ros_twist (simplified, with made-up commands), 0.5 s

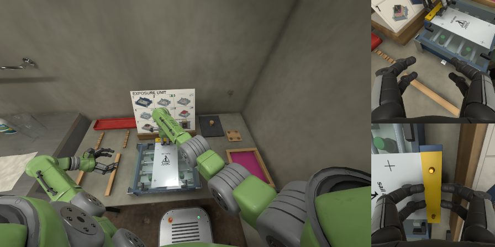R 571 93 83, -4 0 -100, 100 -2 -4, 26, tips 18 -21 130, 18 21 130, -18 21 130, -18 -21 130. L 416 377 170, 35 -61 -71, -86 -50 0, 70, tips 19 43 147, 18 -43 146, -18 -43 146, -18 43 146. Base. Camera 109 -3 831, 63 -5 -78, -8 -100 0

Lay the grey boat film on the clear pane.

right_twist: {linear: {x: -0.002, y: -0.004, z: 0.023}, angular: {x: 0.00, y: 0.00, z: 0.02}}
right_gripper: {position: 0.035}
right_thumb: {thumb_x: 0.000, thumb_y: -0.010, thumb_z: 0.001}
right_index: {index_x: 0.000, index_y: 0.011, index_z: 0.002}
right_middle: {middle_x: 0.000, middle_y: 0.013, middle_z: 0.002}
right_ring: {ring_x: 0.000, ring_y: -0.013, ring_z: 0.002}
left_twist: {linear: {x: 0.000, y: 0.000, z: 0.000}, angular: {x: 0.00, y: 0.00, z: 0.00}}
left_gripper: {position: 0.070}
left_thumb: {thumb_x: 0.000, thumb_y: 0.000, thumb_z: 0.000}
left_index: {index_x: 0.000, index_y: 0.000, index_z: 0.000}
left_middle: {middle_x: 0.000, middle_y: 0.000, middle_z: 0.000}
left_ring: {ring_x: 0.000, ring_y: 0.000, ring_z: 0.000}
cmd_vel: {linear: {x: 0.000, y: 0.000}, angular: {z: 0.000}}
